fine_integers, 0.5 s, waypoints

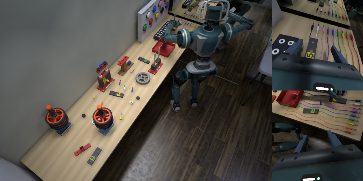R 439 -258 200, 14 66 -74, 98 -21 0, 66. L 682 9 81, 61 -57 -54, -68 -73 0, 96. Base. Camera -1274 921 1521, 58 -11 -81, -20 -98 -1
43916,-25810,20043,-19932,-16179,-7820,6585,68236,869,8134,23137,-9107,12578,9599,0,0,0

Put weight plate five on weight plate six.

43905,-25821,20064,-19931,-16176,-7817,6585,67732,1012,1712,22972,-9212,12497,9599,-5,-7,-2
